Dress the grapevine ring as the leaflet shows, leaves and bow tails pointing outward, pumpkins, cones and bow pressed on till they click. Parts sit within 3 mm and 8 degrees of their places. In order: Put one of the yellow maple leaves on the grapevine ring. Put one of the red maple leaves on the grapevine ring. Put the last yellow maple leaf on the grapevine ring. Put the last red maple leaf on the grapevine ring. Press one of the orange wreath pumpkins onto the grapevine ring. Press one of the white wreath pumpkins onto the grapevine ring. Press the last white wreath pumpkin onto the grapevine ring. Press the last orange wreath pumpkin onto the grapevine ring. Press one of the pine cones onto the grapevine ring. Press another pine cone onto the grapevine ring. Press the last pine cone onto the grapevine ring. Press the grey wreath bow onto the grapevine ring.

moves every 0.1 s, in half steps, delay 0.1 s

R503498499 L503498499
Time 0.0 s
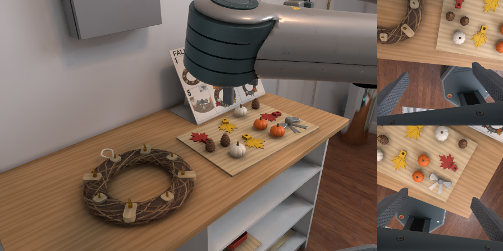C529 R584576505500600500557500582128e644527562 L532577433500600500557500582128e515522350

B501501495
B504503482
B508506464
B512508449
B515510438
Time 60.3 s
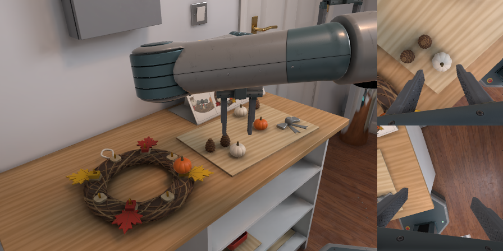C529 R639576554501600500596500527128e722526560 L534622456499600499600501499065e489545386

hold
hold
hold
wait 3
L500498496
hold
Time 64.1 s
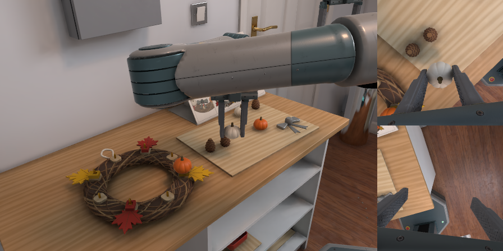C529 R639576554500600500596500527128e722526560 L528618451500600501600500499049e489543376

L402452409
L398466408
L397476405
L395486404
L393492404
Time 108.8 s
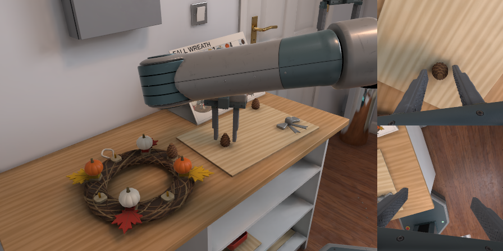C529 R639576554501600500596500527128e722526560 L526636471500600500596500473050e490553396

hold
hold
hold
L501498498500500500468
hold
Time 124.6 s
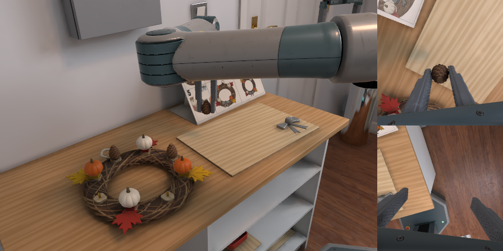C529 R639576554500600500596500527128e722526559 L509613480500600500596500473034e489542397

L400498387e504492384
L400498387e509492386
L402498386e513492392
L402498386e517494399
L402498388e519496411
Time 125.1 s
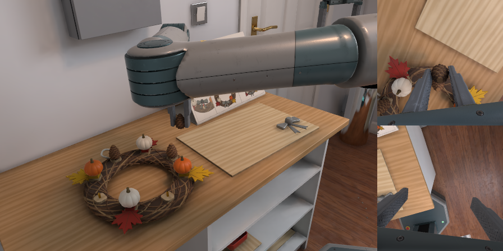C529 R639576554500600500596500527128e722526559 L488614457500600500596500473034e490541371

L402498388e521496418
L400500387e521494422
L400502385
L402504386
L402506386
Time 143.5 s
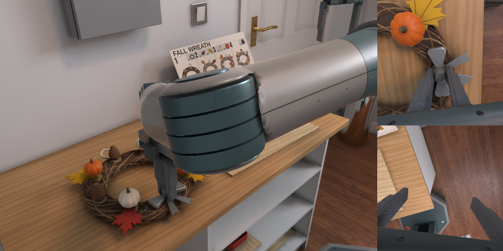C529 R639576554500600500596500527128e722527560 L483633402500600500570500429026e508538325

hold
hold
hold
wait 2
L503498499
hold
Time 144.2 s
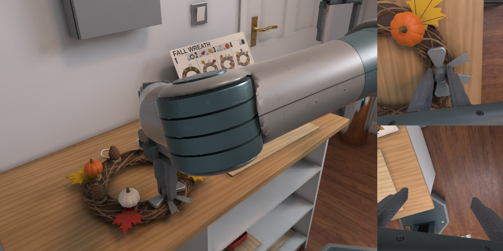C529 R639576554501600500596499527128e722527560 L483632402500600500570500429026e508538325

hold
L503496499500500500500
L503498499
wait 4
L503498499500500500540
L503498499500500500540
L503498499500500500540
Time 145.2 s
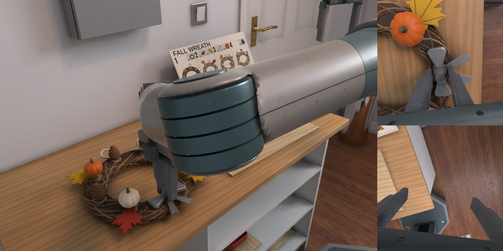C529 R639576554501600500596500527128e722527560 L483633402500600500570500429046e508538325

L502498501500500500540
L502498501500500500540
L502498501500500500528
hold
hold
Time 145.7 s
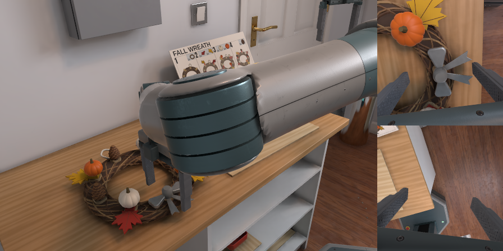C529 R639576554501600500596500527128e722527560 L483633402500600500570500429128e508538325

L503488499
L503470499
L504444501
L504418500
L509394499
L511376498
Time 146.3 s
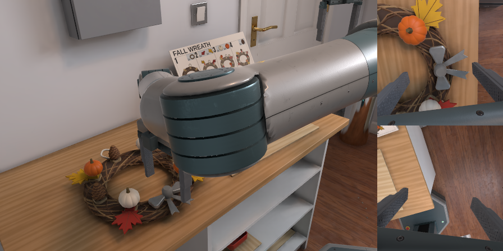C529 R639576554501600500596499527128e722527560 L483624402500600500570500429128e509537324

L527374497
L547386494
L561412491
L566446491
L552472492
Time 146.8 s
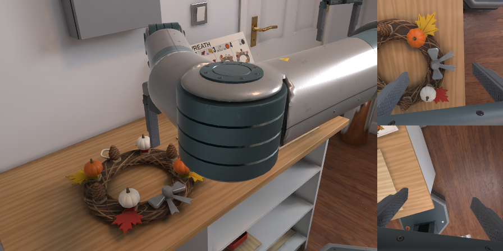C529 R639576554501600500596500527128e722527560 L490601401499600500570501429128e513535319

L534490496
hold
hold
hold
L503498499
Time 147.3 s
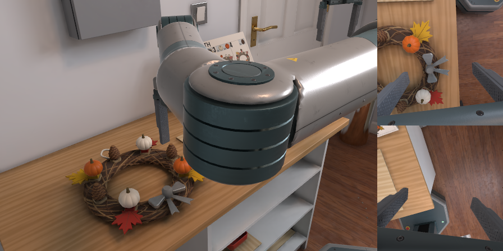C529 R639576554501600500596500527128e722527560 L496599400500600500570500429128e514534317

hold
hold
hold
hold
hold
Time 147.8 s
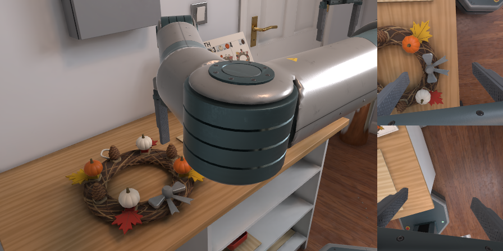C529 R639576554501600500596500527128e722527560 L496599400500600500570500429128e514534317

done
